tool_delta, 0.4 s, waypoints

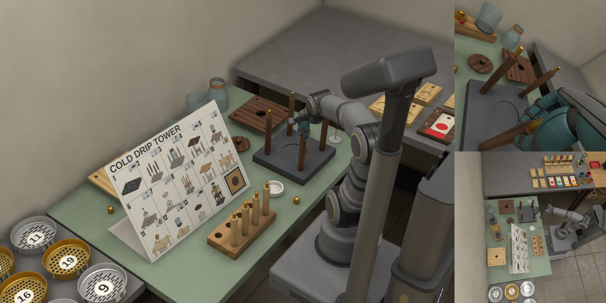R 225 1065 1382, 0 100 -1, -9 1 100, 14, tips 12 26 104, 21 52 105, 6 53 106. Base. Camera 1237, 0 63 77, 100 1 0

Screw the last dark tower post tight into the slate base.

R499501500500501612486t502513496i498492497m499493497 B500500500
